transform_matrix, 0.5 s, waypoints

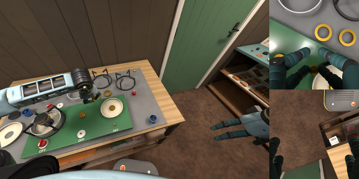R 274 -348 219, -1 0 -100, 0 100 0, 112, tips 19 -66 131, 19 66 131, -19 66 131, -19 -66 131. L 433 297 132, 24 25 -94, 74 -67 1, 12, tips 19 14 131, 19 -14 131, -19 -15 131, -19 15 131. Base. Camera 128 8 611, 63 7 -77, 11 -99 0
right matrix: -1.000 0.000 -0.006 0.274 0.000 1.000 0.002 -0.348 0.006 0.002 -1.000 0.219; gripper: 0.112; thumb: 0.019 -0.066 0.131; index: 0.019 0.066 0.131; middle: -0.019 0.066 0.131; ring: -0.019 -0.066 0.131
left matrix: 0.625 0.743 0.238 0.433 0.701 -0.669 0.247 0.297 0.343 0.013 -0.939 0.132; gripper: 0.012; thumb: 0.019 0.014 0.131; index: 0.019 -0.014 0.131; middle: -0.019 -0.015 0.131; ring: -0.019 0.015 0.131
base: 0.000 0.000 0.000

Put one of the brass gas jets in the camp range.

right matrix: -1.000 0.000 -0.006 0.274 0.000 1.000 0.001 -0.348 0.006 0.001 -1.000 0.219
left matrix: 0.171 0.983 0.065 0.366 0.924 -0.183 0.335 0.399 0.341 0.003 -0.940 0.117; middle: -0.019 -0.007 0.129; ring: -0.019 0.009 0.129
